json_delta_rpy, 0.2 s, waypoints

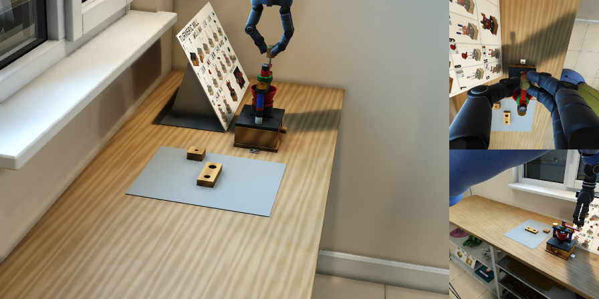R 779 -364 241, -4 0 -100, -99 -15 4, 10, tips 0 -17 176, 15 14 178, -15 16 177. Base. Camera 261 1483 814, 29 -86 -42, -94 -35 6

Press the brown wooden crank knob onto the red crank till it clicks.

{"arm": {"position": {"x": -0.2, "y": -0.7, "z": -6.7}, "rotation": {"roll": -0.1, "pitch": 0.0, "yaw": 0.0}, "grip": 0.00, "thumb": {"thumb_x": 0.0, "thumb_y": 10.2, "thumb_z": -4.2}, "index": {"index_x": 0.0, "index_y": -9.9, "index_z": -3.9}, "middle": {"middle_x": 0.0, "middle_y": -8.1, "middle_z": -2.9}}}
